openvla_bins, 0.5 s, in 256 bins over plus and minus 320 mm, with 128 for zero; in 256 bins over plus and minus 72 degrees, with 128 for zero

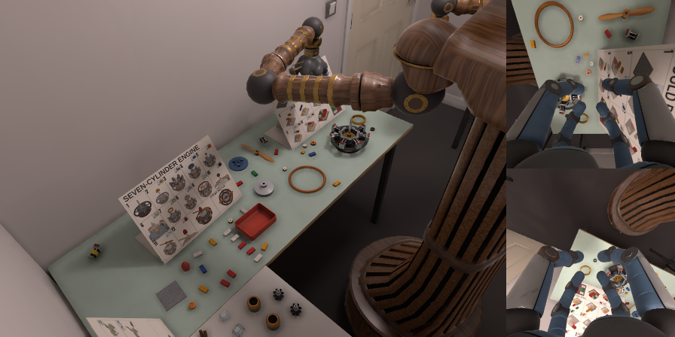R 722 -404 1547, 9 71 70, -90 36 -26, 43, tips 0 -32 179, 32 0 179, 0 31 179, -32 0 179. L 243 -317 1579, 6 77 64, -100 0 10, 50, tips 0 43 179, 29 0 179, 0 -27 179, -30 0 179. Base. Camera 1965, -9 -71 -70

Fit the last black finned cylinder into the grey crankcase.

128 128 128 128 128 128 56 128 128 128 128 128 128 128 128 128 128 128 128 76 140 115 130 121 108 66 128 128 128 128 128 128 128 128 128 128 128 128 128 128 128
